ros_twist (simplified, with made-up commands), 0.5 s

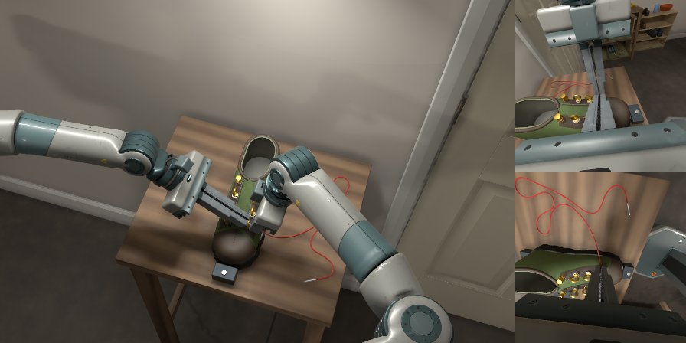R 628 -77 96, -5 26 -97, -98 -19 0, 3. L 621 -42 103, 15 -78 -60, -98 -19 0, 4. Base. Camera 96 -354 1279, 47 24 -85, 47 -88 1

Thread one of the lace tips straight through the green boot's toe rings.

right_twist: {linear: {x: -0.001, y: 0.001, z: 0.000}, angular: {x: 0.00, y: 0.00, z: 0.00}}
right_gripper: {position: 0.018}
left_twist: {linear: {x: 0.000, y: 0.000, z: 0.000}, angular: {x: 0.00, y: 0.00, z: 0.00}}
left_gripper: {position: 0.000}
cmd_vel: {linear: {x: 0.000, y: 0.000}, angular: {z: 0.000}}
